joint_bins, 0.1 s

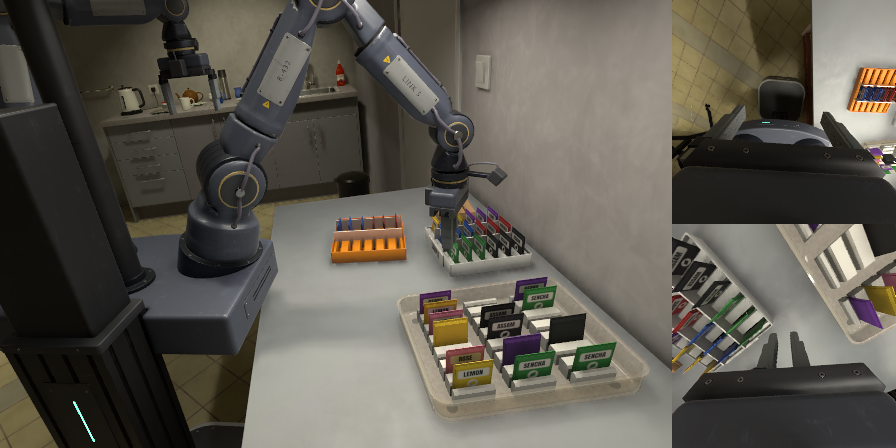R joints 57 18 -24 103 5 40 30, 149 -595 105, 0 0 -100, -93 37 0, 18. L joints -42 23 1 83 -15 88 46, 378 -2 381, 0 0 -100, 0 -100 0, 110. Torso joints 565. Base. Camera -605 -508 500, 89 17 -41, 13 -99 -11

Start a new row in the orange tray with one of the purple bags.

140 134 132 116 132 134 104 41 128 128 128 128 128 128 128 255 128 128 128 128
